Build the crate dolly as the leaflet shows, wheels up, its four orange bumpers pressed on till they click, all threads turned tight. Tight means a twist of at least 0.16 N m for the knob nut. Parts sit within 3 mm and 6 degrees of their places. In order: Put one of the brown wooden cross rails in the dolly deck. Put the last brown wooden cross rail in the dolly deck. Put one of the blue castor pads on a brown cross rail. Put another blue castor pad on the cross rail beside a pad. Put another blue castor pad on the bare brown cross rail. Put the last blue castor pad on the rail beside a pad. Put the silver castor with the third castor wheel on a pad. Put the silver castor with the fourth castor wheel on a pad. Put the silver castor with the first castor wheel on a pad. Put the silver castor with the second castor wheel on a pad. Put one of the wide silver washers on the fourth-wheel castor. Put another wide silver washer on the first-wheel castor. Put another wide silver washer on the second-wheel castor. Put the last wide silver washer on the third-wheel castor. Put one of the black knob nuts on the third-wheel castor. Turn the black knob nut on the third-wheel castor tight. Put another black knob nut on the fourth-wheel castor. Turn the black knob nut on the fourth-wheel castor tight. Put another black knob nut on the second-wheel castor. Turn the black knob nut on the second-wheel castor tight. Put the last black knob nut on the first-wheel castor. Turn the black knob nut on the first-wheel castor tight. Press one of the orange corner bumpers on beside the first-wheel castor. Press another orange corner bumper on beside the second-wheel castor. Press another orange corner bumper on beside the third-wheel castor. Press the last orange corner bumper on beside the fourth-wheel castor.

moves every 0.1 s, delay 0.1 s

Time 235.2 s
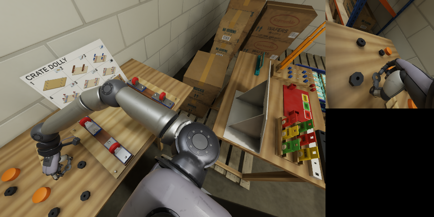C557 R395639260500600500482500402011t515522591i515554592m506538552r492536547e461571308 E446557

hold
hold
hold
hold
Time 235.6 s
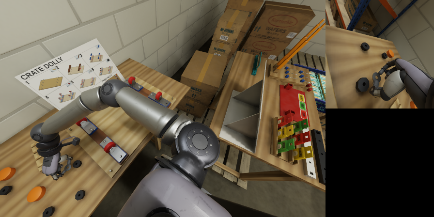C558 R395639260500600500482500402011t515522591i515554592m506538552r492536547e462571308 E446557

R502498499
hold
hold
R504495502
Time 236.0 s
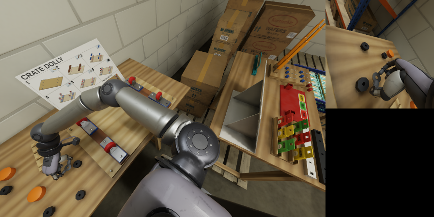C558 R395639260500600500482500402011t515522591i515554592m506538552r492536547e462571308 E446557

R509489506
R518480514
R526475522
R537478531
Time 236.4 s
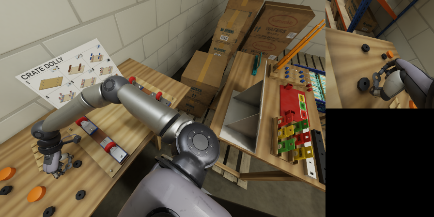C557 R398636262500600500482500402011t515522591i515554592m506538552r492536547e464568311 E446557

R545486538
R550493542
R550497542
R545499537e547497527
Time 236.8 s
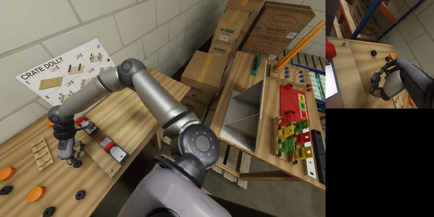C558 R412630275500600500482500402011t515522591i515554592m506538552r492536547e478561323 E446557

R537501530e541501521
R526503521
R517507514
R509509507
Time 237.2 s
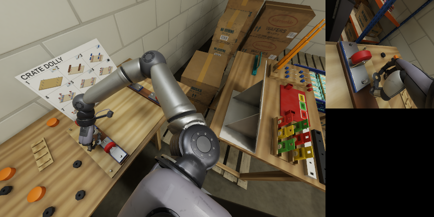C558 R425630286500600500482500402011t515522591i515554592m506538552r492536547e492561331 E446557

R504510502
hold
R499503499
hold
